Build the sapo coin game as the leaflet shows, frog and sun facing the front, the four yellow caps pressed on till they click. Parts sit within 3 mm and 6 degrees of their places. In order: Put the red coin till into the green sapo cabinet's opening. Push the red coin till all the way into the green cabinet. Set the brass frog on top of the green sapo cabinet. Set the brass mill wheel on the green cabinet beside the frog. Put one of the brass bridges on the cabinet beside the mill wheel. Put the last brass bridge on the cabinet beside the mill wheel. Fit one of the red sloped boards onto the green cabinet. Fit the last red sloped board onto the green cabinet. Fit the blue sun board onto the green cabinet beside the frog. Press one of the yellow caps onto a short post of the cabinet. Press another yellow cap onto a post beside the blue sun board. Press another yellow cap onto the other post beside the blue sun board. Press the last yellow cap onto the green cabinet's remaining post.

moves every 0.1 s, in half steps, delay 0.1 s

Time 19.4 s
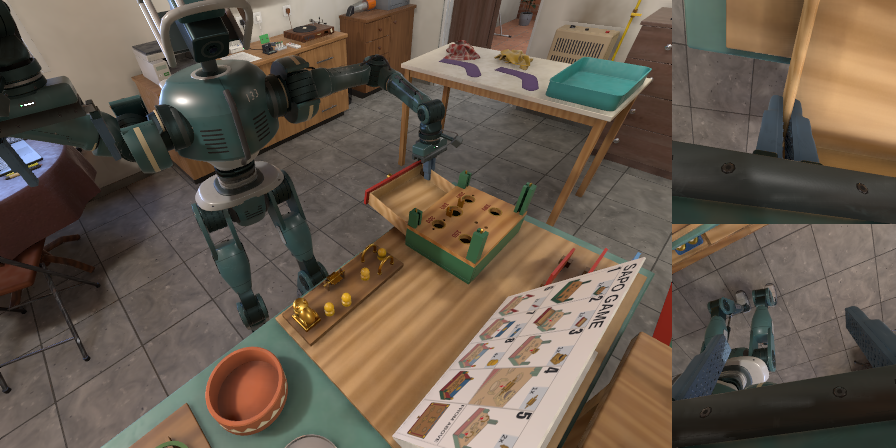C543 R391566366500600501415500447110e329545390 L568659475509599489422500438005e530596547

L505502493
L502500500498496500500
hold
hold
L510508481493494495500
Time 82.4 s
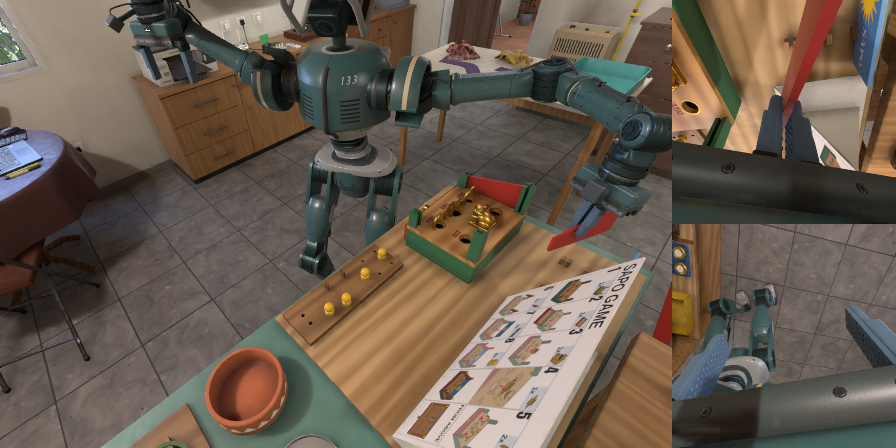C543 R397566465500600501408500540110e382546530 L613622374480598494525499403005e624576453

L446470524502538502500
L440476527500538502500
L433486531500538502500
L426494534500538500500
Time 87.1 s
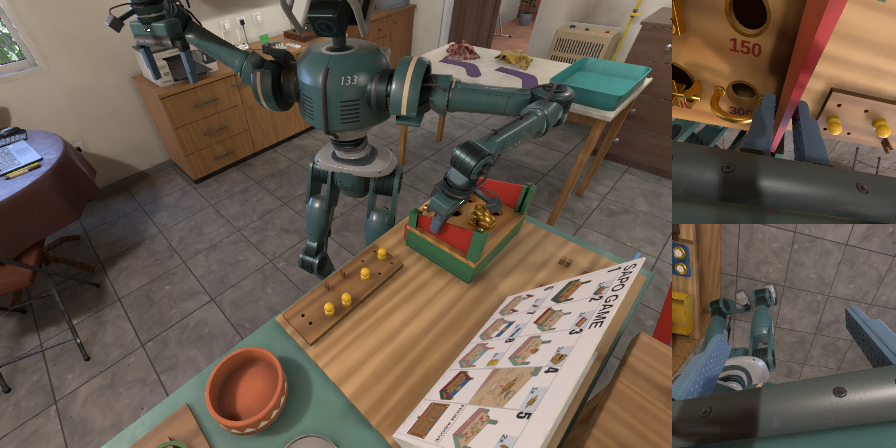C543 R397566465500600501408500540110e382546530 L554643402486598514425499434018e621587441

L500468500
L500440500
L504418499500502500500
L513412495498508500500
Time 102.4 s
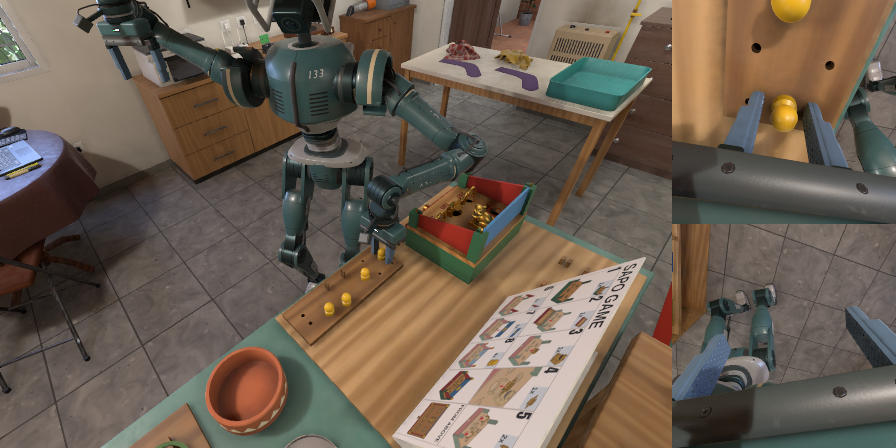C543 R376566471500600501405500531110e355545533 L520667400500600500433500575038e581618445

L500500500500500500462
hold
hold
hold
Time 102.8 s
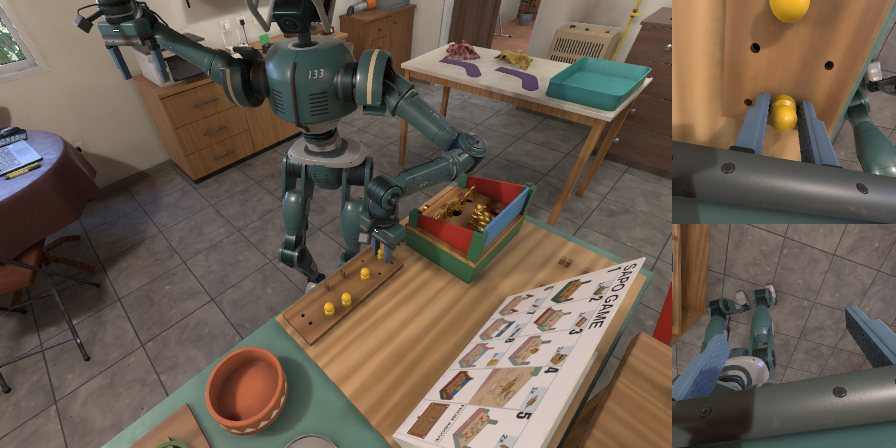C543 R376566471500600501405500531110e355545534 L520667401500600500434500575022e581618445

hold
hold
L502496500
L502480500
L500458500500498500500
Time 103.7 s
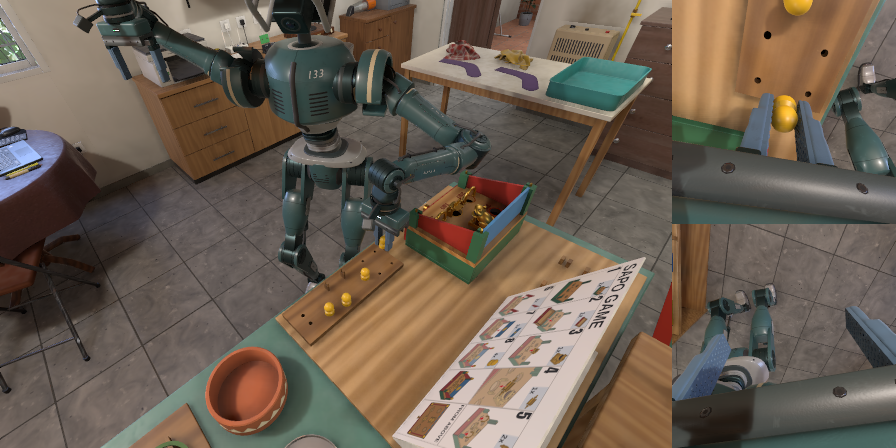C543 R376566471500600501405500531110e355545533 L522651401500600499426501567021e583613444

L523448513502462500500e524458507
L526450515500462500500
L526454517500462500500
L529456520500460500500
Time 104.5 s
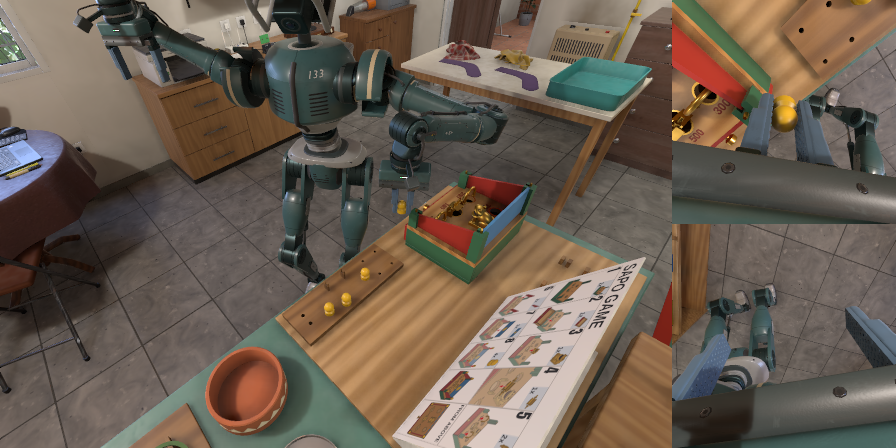C543 R376566471500600501405500531110e355545533 L535631410500600499401500516021e594598454

L562482550500462500500
L572490558500460500500
L579494565500460500500e528376631
L585496570500462500500e509388639
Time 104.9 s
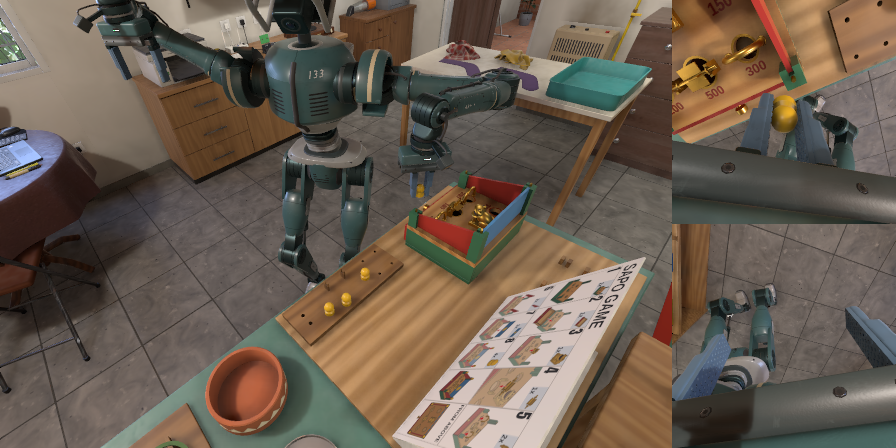C543 R377566471500600501405500531110e355545533 L549628421500600499401500487021e603576478

L587498571500462500500
L587500569500462500500
L587500569502462500500
L585500572502462500500
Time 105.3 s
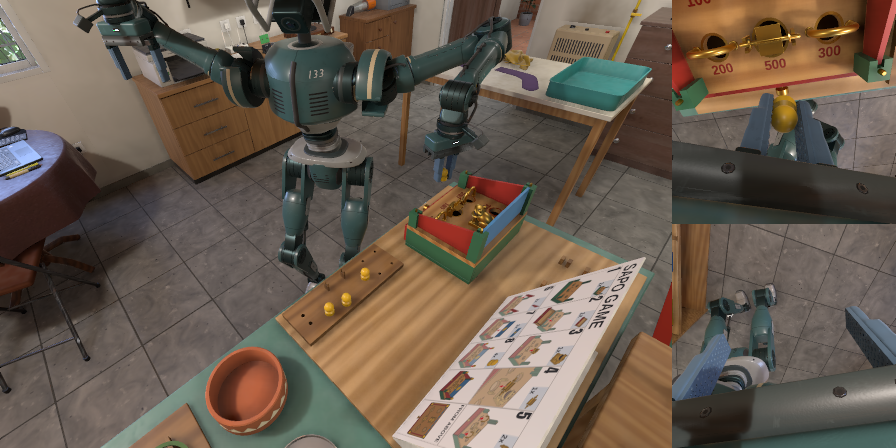C543 R376566471500600501405500531110e355545533 L567628436500600499408499460021e600560506

L585500572500460500500
L580506567500464500500
L557522547500476498500
L530536524502486498500
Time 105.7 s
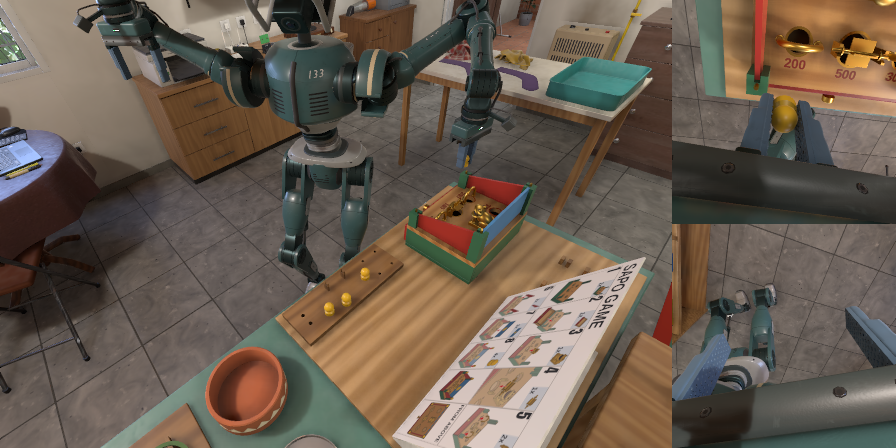C543 R376566471500600501405500531110e355545533 L584630450499600499423499437021e593556524

L510528508
hold
L500500500
hold
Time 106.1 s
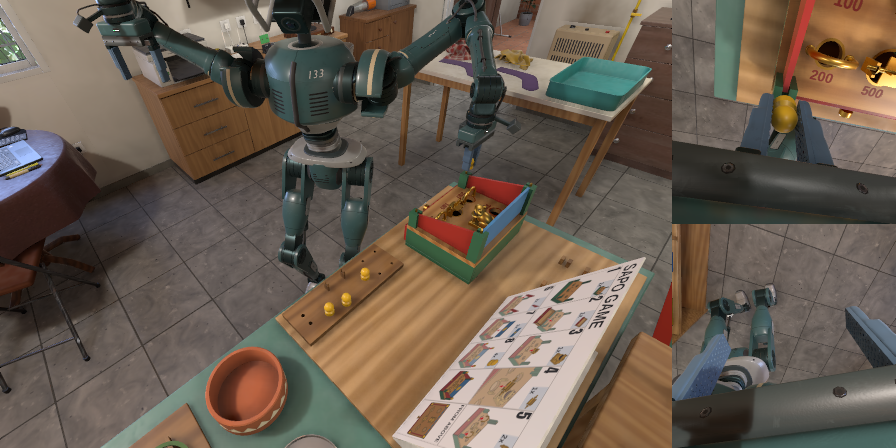C543 R376566471500600501405500531110e355545533 L587634452500600499425500434021e593556524

L500502500
L500510500
L498520500498500498500
L498522500e504510499
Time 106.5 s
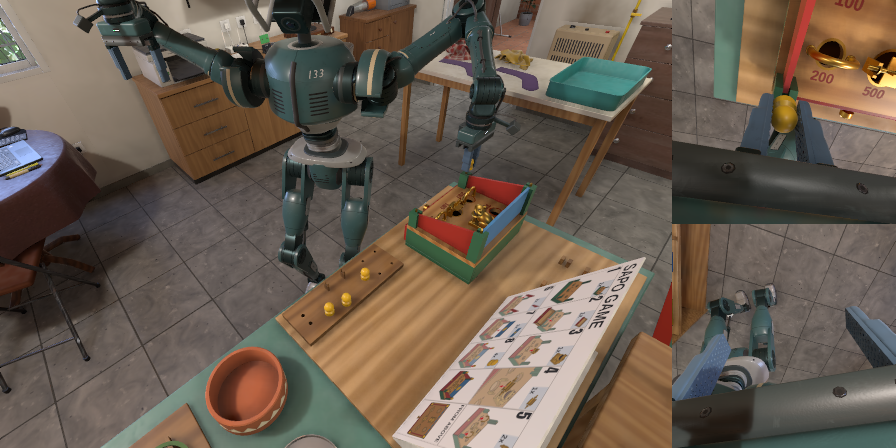C543 R376566471500600501405500531110e355545534 L587637452501600499425500434021e593556523

L500520500
L500520500
L502522500
L502524500
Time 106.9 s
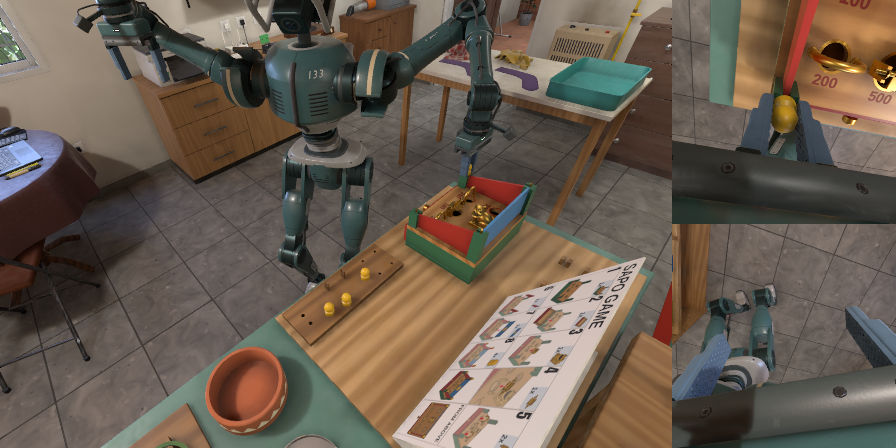C543 R376566471500600500405500531110e355545533 L586640452501600499425499434021e594557523

L502532500
L502534500
hold
hold
hold
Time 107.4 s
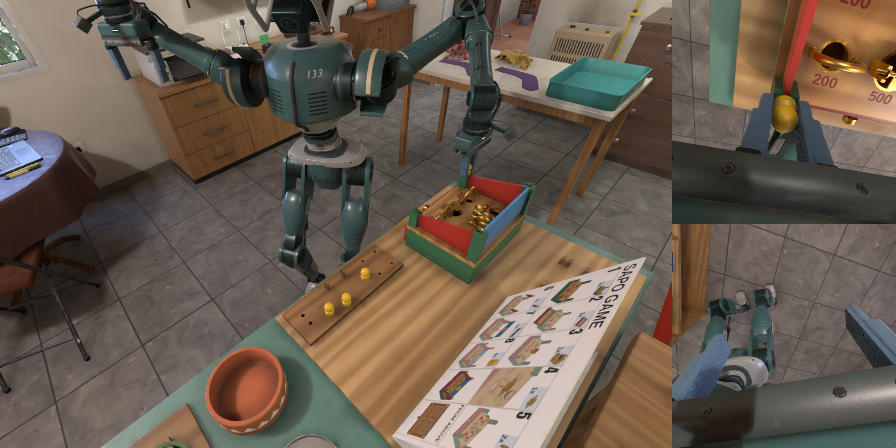C543 R376566471501600500405501531110e355546534 L586640452501600498425499434021e594557522

L502516500
L502500500
L502496500
hold
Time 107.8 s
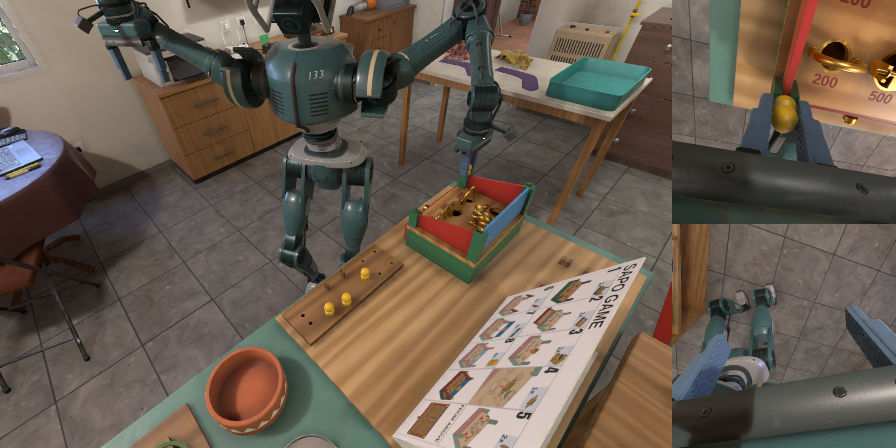C543 R377566471500600501405500531110e355546533 L586640452500600499425499434021e594557523

hold
hold
L502496500500500498517
hold
hold
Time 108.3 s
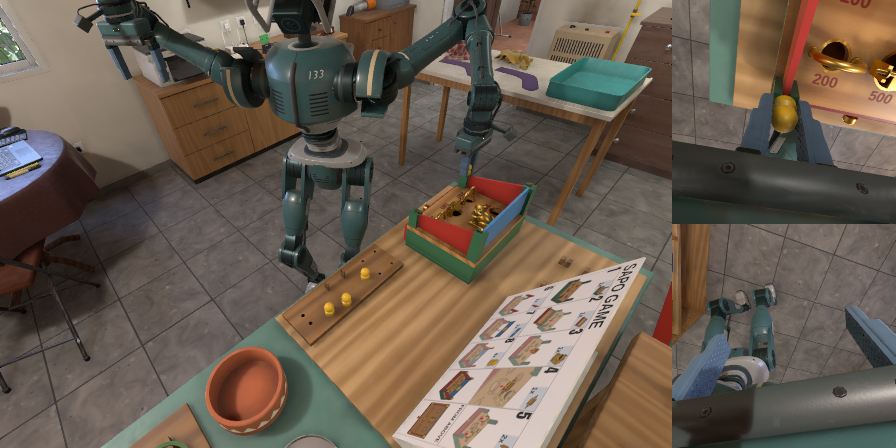C543 R377566471500600501405500531110e355545533 L586639452501600499425500434029e594557523

hold
L500496500
L500472500
L497448497
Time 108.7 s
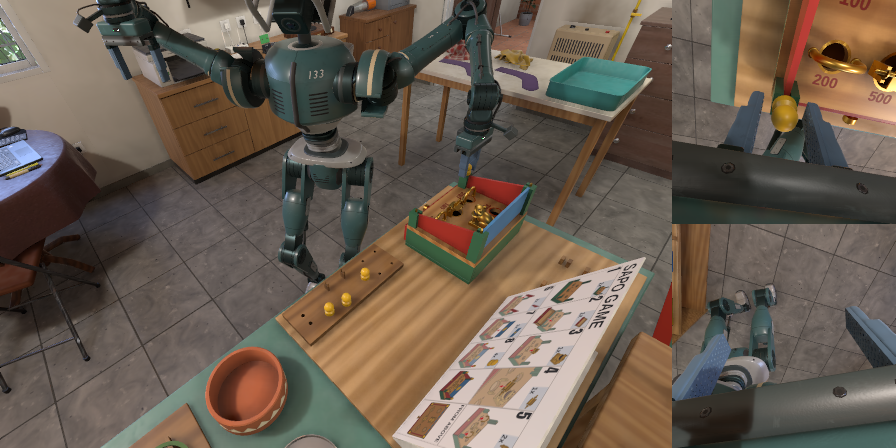C543 R377566471500600501405500531110e355545533 L587638452501600499425500434038e593556524

L482442483500510500500
L465450469500520502500
L450472456500530502500e525510454
L442492447500534500500e533518434
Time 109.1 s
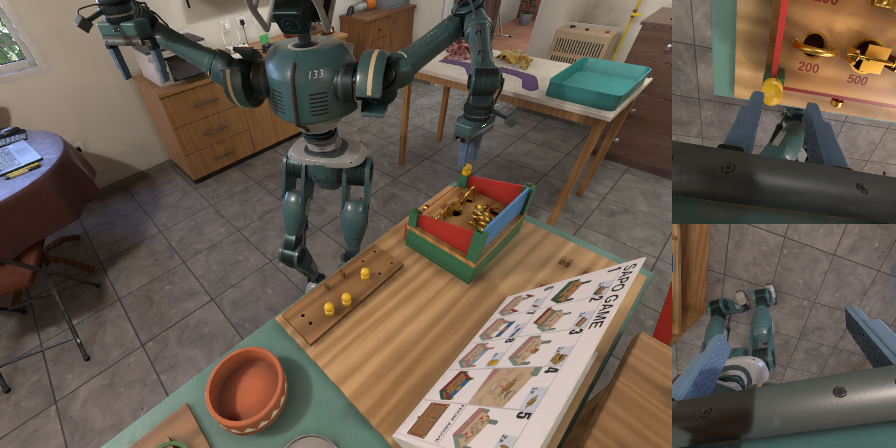C543 R376566471500600501405500531110e355545533 L581627448501600499419500441038e595556519

L436500442500538500500
L434502443500538500500
L434500443500538500500
L435500444500536500500
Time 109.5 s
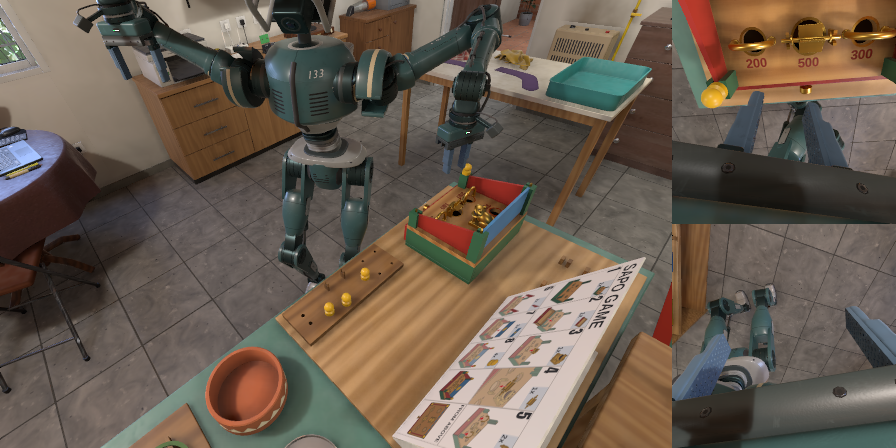C543 R376566471500600501405500531110e355545534 L568626436501600499406500466038e601561501

L435500444500536500500
L436502442500538500500
L436502442500538502500
L435502444500538502500
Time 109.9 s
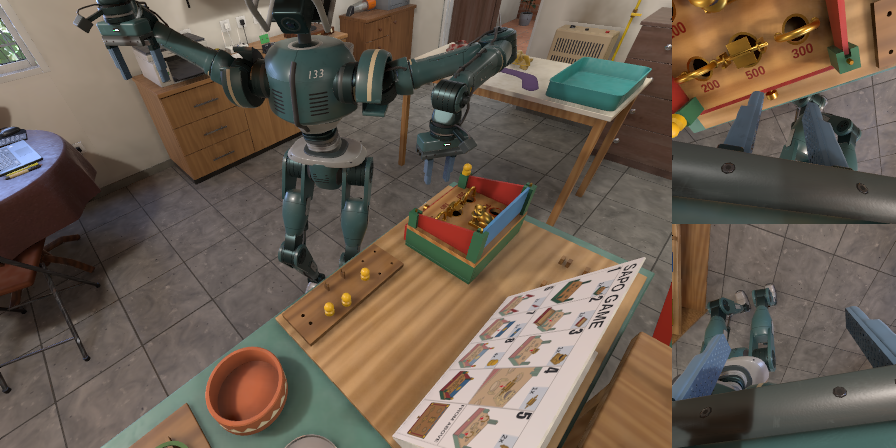C543 R376566471500600500405500531110e355545534 L554626424500600499400500493038e603574478

L435502444500538500500
L434504443500538500500
L434512443500536500500e441596398
L433520445500536500500e443552418
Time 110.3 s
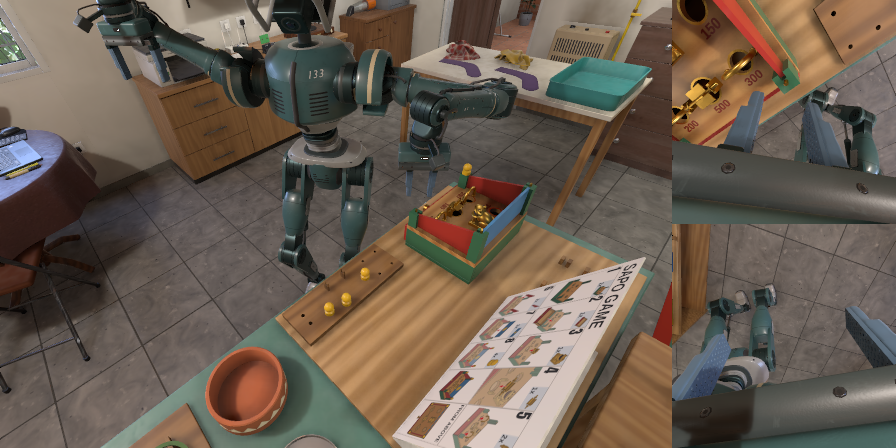C543 R377566471500600501405500531110e355545533 L540627412499600499402499521038e594598454

L433528445500538500500e446522430
L435538444500538500500e450506439
L437550444500538500500e450510447
L437558444500538500500e447520452
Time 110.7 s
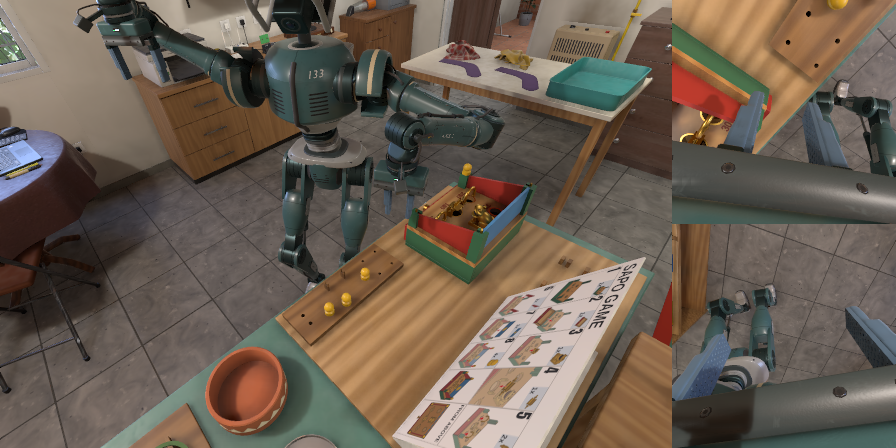C543 R376566471500600501405500531110e355545533 L526633400500600500412500547038e583602441

L435562444498538500500
L437560446498536500500
L449552454500530500500
L462540465500522502500
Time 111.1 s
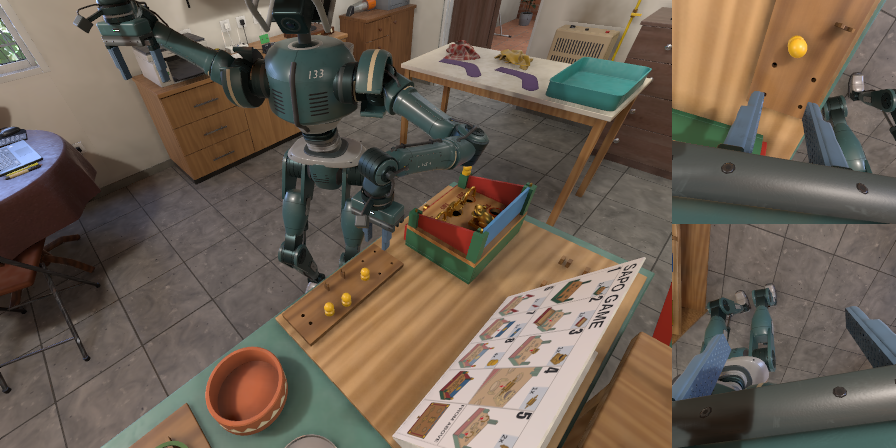C543 R376566471500600501405500531110e355545534 L512646388500600500428500569038e570608432

L480522482498512502500
hold
hold
hold
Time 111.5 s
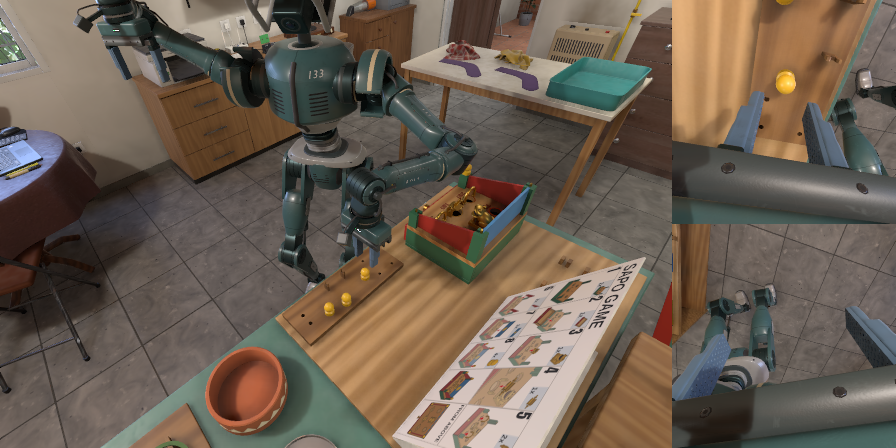C543 R377566471500600501405500531110e355545533 L509650385500600500433500575038e567609431

L498522498
L493546497
L493558497
L498556498
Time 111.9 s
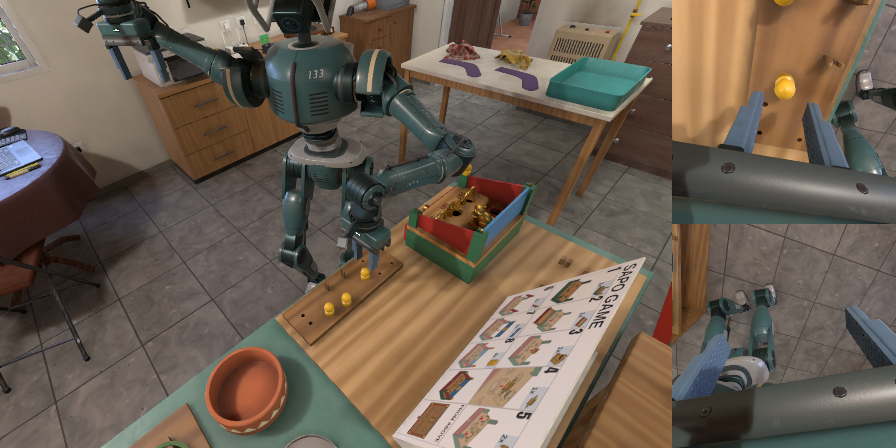C543 R376566471500600501405500531110e355545533 L508656385500600500433500574038e567612431

L500552500
L500542500
L500526500
hold
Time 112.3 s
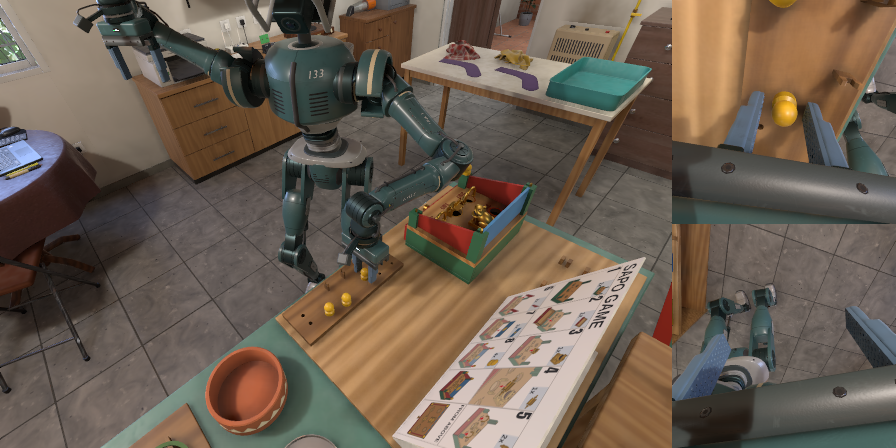C543 R377566471500600501405500531110e355545533 L508666385500600500433500574038e566615432

hold
hold
L500500500500500500462
hold
hold
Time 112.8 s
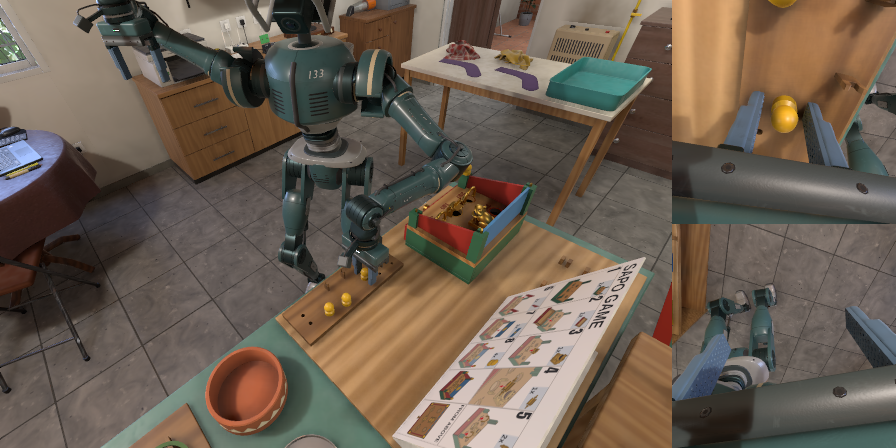C543 R376566471500600501405500531110e355545533 L508666384500600500433500574033e566615432

hold
hold
hold
L500488500
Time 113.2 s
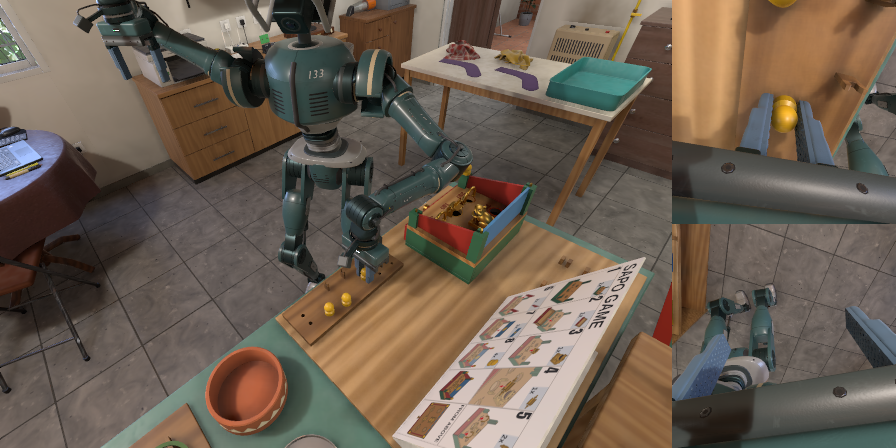C543 R376566471500600501405500531110e355545533 L508666384500600500433500574022e566615432

L500468500
L508444500500496500500
L521426504500488500500
L540422506500478500500
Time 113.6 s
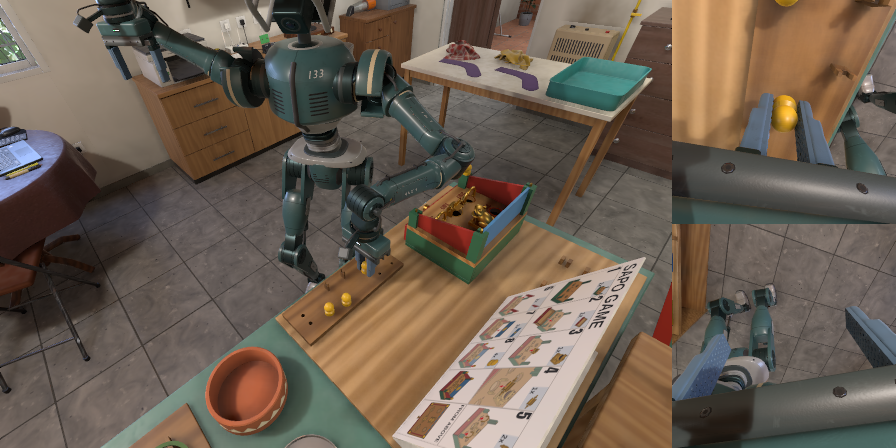C543 R376566471500600501405500531110e355545533 L510656385499600500430500572022e568611432

L561428509502468500500
L574438511502464500500
L576442512500462500500e551462530
L576444512500462500500
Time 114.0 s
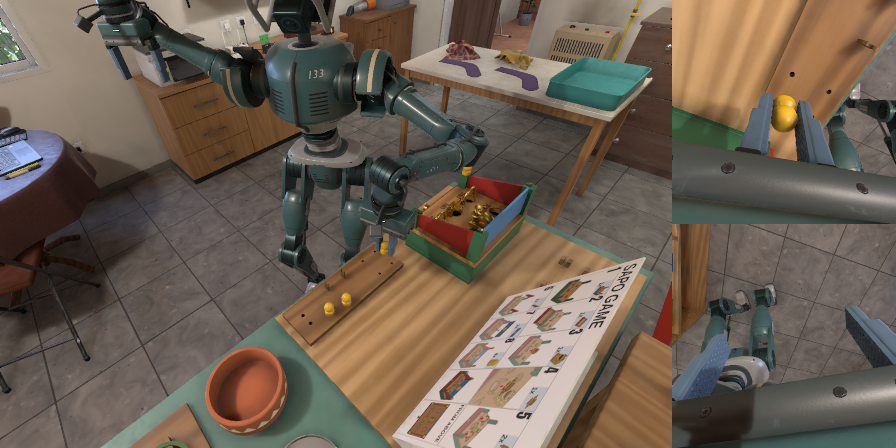C543 R377566471500600501405500531110e355545533 L524642387499600500415500552022e578604437

L576444512500462500500
L578446512500460500500
L581450515502460500500
L582458521502462500500
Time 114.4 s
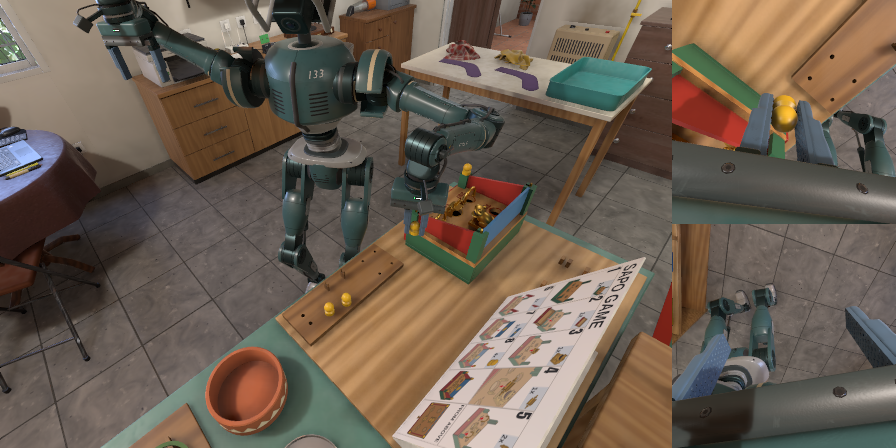C543 R376566471500600501405500531110e355545533 L541630390499600500403499525022e588598445

L587466526500462498500
L593476531500462498500
L596484537500462500500
L599492542500462500500
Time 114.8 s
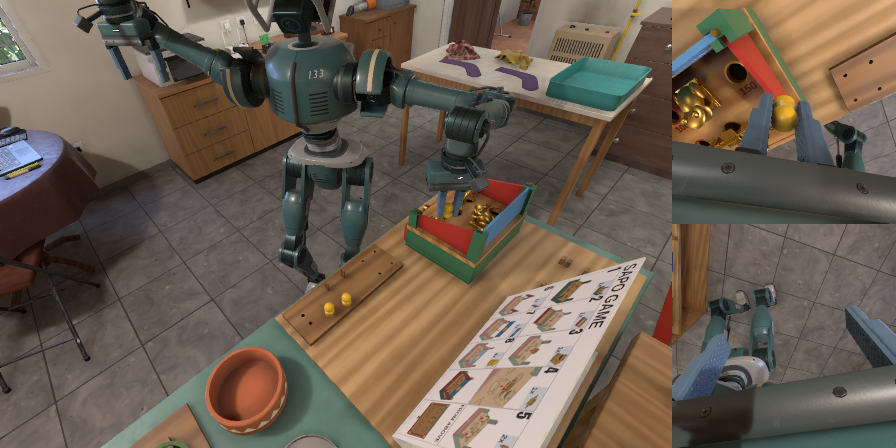C543 R376566471500600501405500531110e355545533 L561625396500600500400500497022e598591459

L601498544500462500500
L602500546500464500500
L602500546500464500500
L602498546500464500500
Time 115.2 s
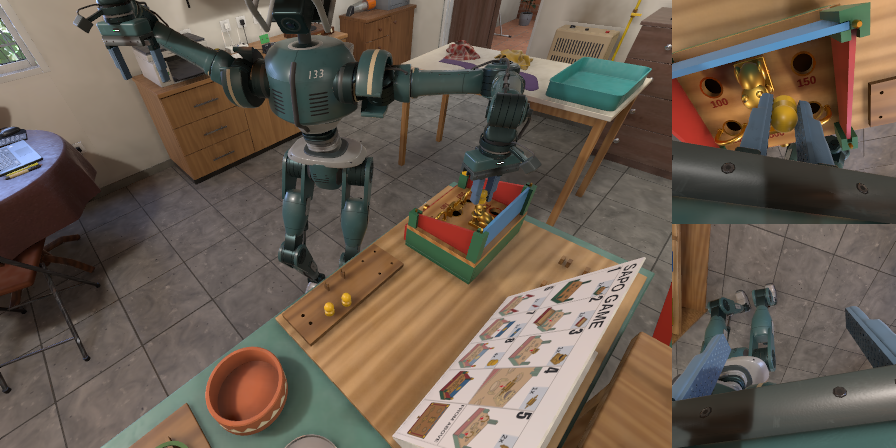C543 R376566471500600501405500531110e355545533 L583624406499600499405499470022e604580478

L600498546500462500500e507468570
L600500546500462498500
L602500546500464498500
L593500543500468500500
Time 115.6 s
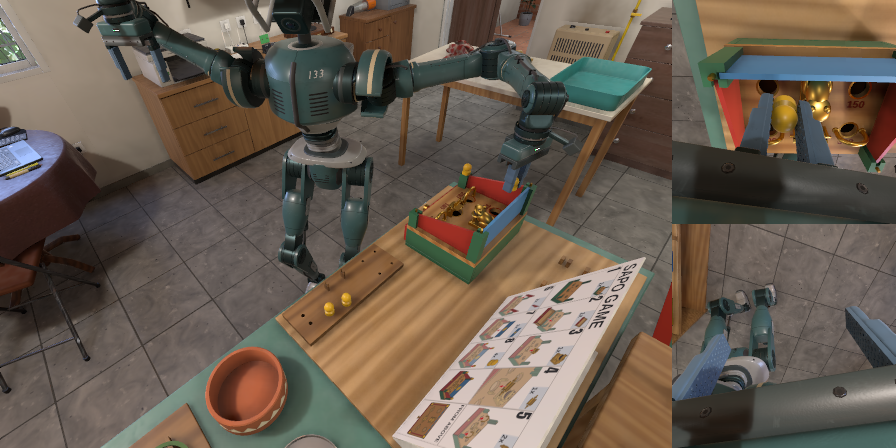C543 R376566471500600501405500531110e355545533 L604624415500600499417499445022e605573491

L573500533500474500500
L548500522502482498500
L521500510
L504500501500498500500
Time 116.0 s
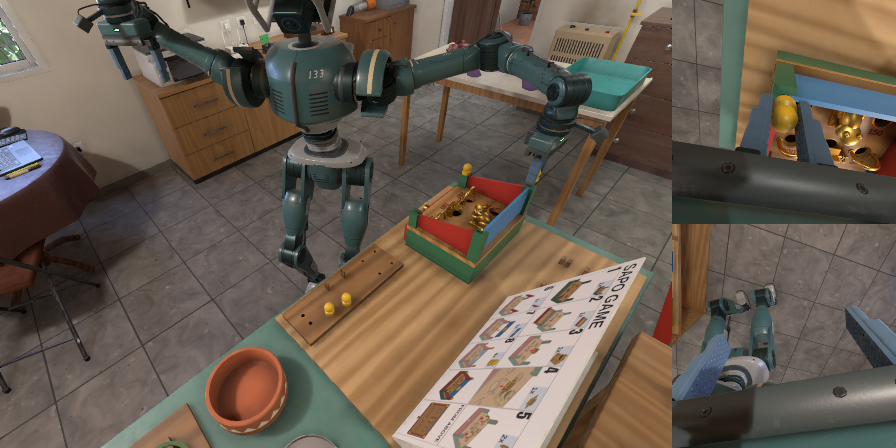C543 R376566471500600501405500531110e355545533 L615624420500600500425500434022e604571495

hold
hold
L498512498
L498524498
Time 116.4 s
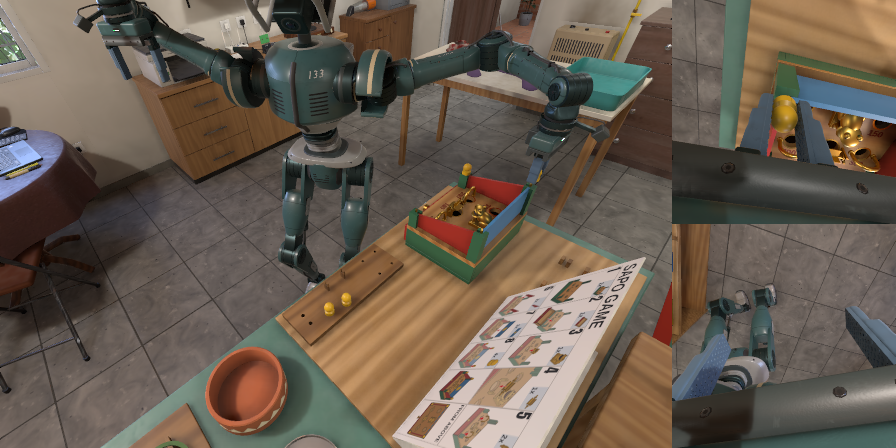C543 R376566471500600501405500531110e355545533 L615626420500600499425499434022e604571495

L498528500
L500526500
L500526500
L500530500
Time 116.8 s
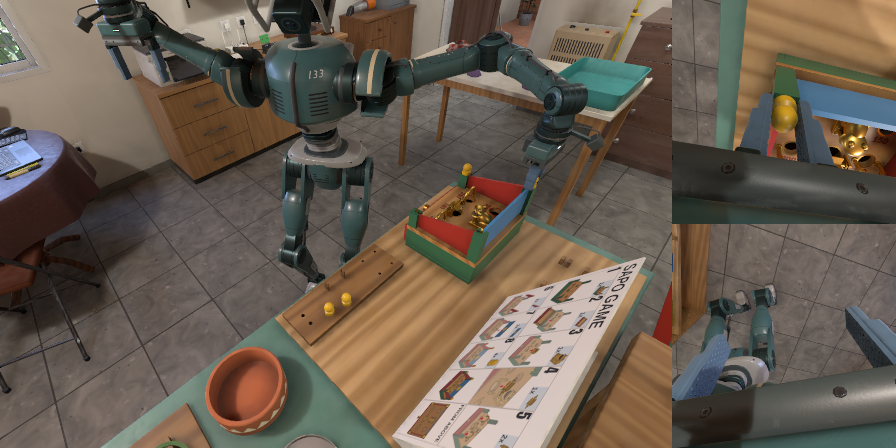C543 R376566471500600500405500531110e355545533 L615629420500600499425499433022e605572495

L502532500
L502532500502500502500
hold
hold
L502514500
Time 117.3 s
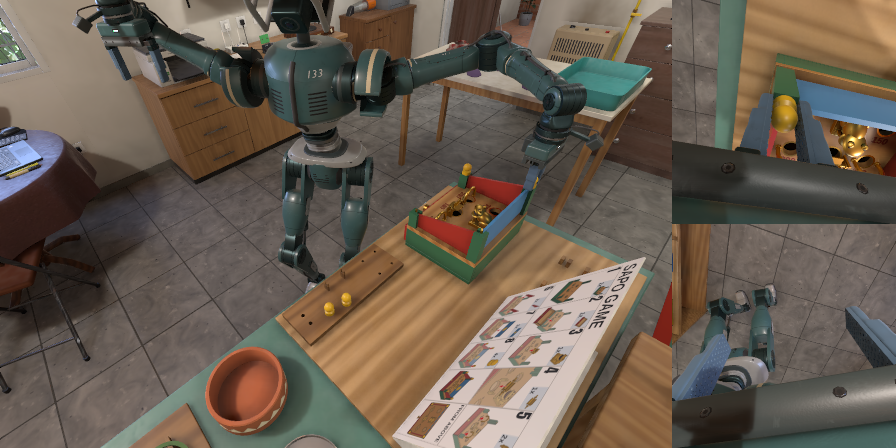C543 R376566471501600500405501531110e355546534 L615629420500600499426499433022e605572495

L502500500
L502496500
hold
hold
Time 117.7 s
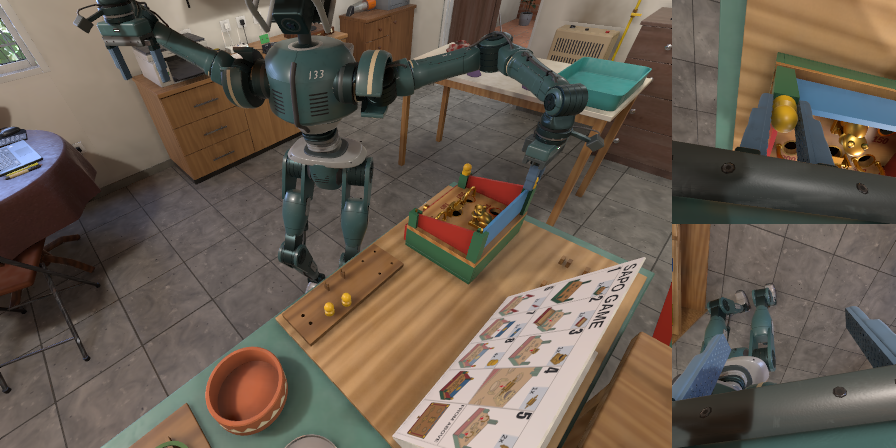C543 R376566471500600501405500531110e355546533 L615629420499600500425499433022e605572495

hold
L502496500500500500516
hold
hold
hold
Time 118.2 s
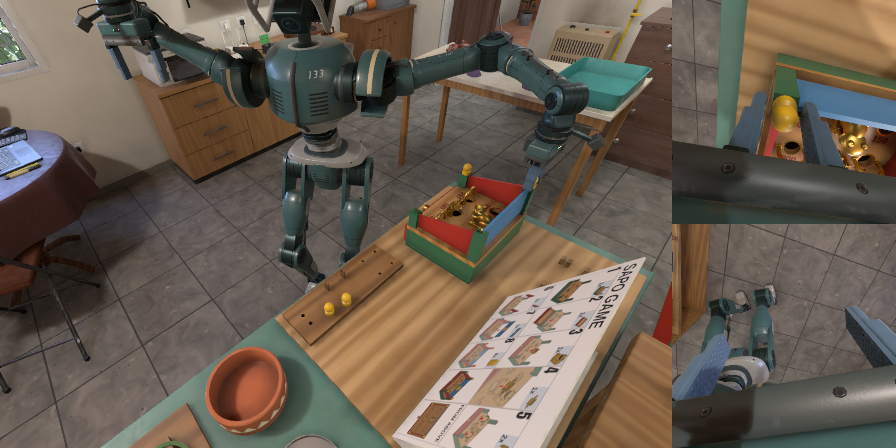C543 R376566471500600501405500531110e355545533 L615629420499600499425499433038e605571495

L500496500
L500470500
L493446497500502500500
L464446485500512500500
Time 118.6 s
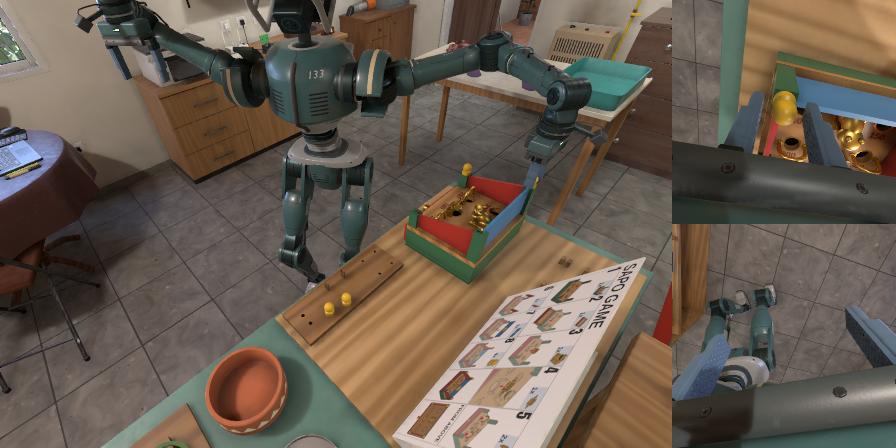C543 R377566471500600501405500531110e355545533 L614621420499600499424499434038e604571495

L432464470500526500500
L409482456500534500500
L400494452502538500500
L398500452502538500500
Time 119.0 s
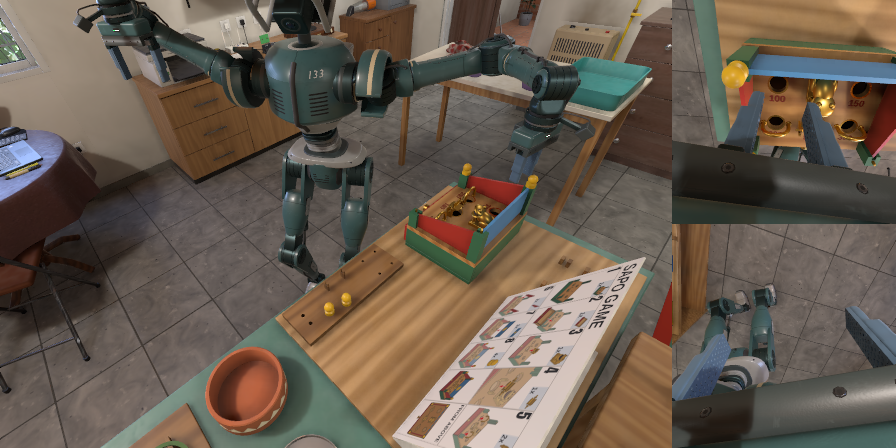C543 R376566471500600501405500531110e355545533 L594618411500600500410500456038e605574486

L396502453500538500500
L398500452498540502500
L396500453500540502500
L398500452500538500500
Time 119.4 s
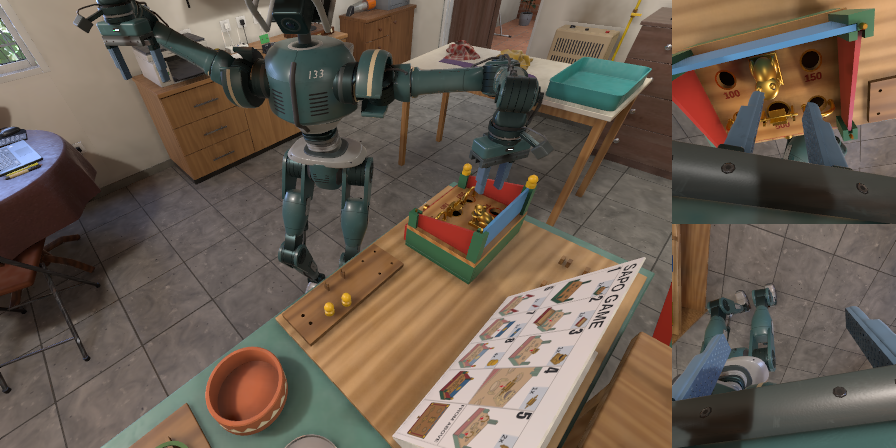C543 R377566471500600501405500531110e355545533 L575617402499600500402499480038e602584469

L398502452500538500500e461554404
L398506452500540500500
L398510454500540500500e447526417
L398524454500538500500e448512427
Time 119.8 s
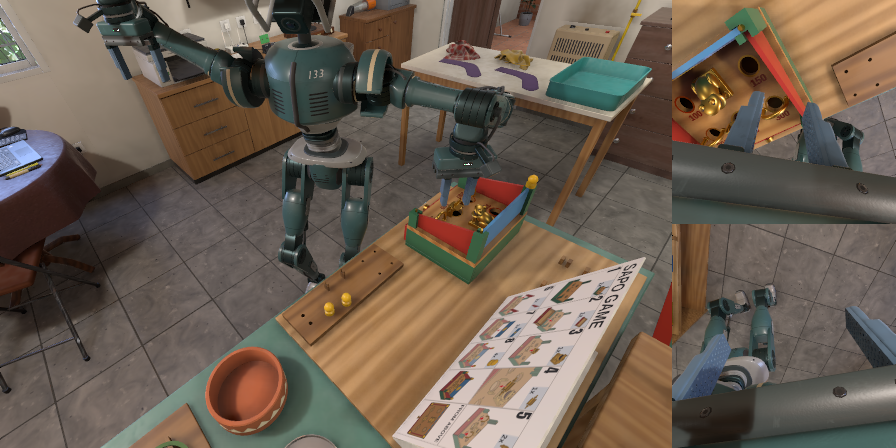C543 R377566471500600501405500531110e355545533 L553619392500600500400500509038e592594450

L402532456500536500500e450504439
L407542457500536502500e447510444
L409550458498536502500e444516447
L410556460498534500500
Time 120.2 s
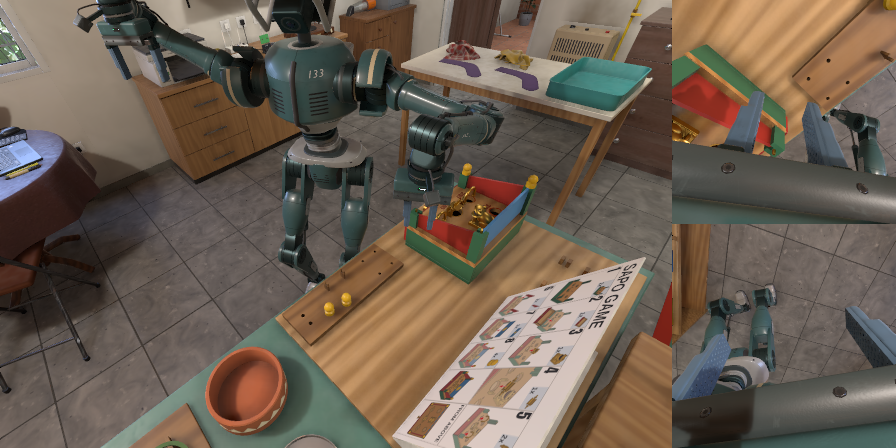C543 R377566471500600500405500531110e355545534 L532627383500600501407500536038e580596437

L412556460498532500500
L411558458500534500500
L412558460500534500500
L412556460498534500500
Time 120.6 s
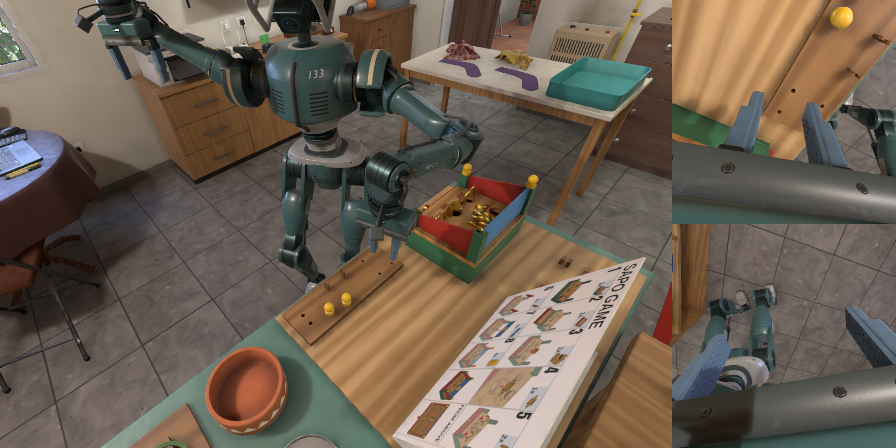C543 R376566471500600501405500531110e355545533 L513639375500600501418500558038e564601427

L414552461498532500500
L427544467500528500500
L446532475500520500500
L472518485498510500500
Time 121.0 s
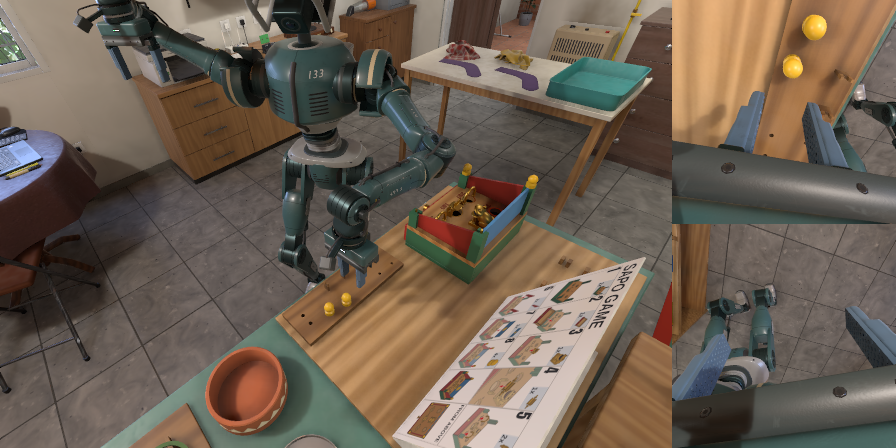C543 R376566471500600501405500531110e355545533 L497649368501600501432500573038e548604421

hold
hold
hold
hold
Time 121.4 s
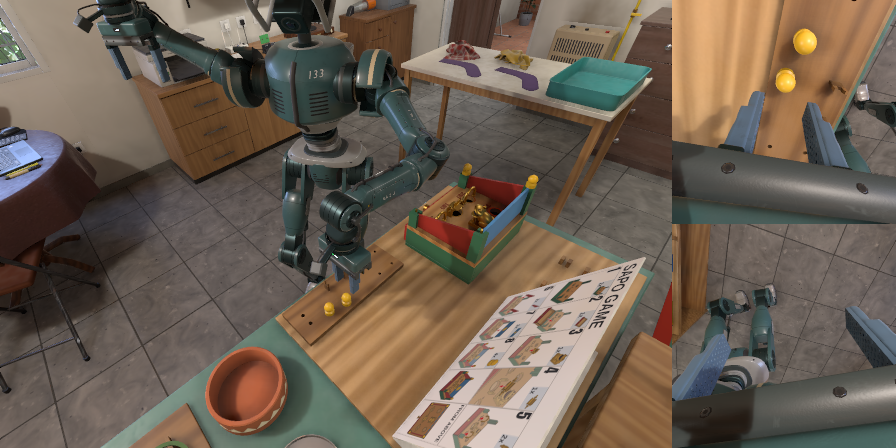C543 R376566471500600501405500531110e355545533 L496650367500600500433500574038e548605421

L500500500
L498512498
L495534497500502500500
L493552495
L495558497
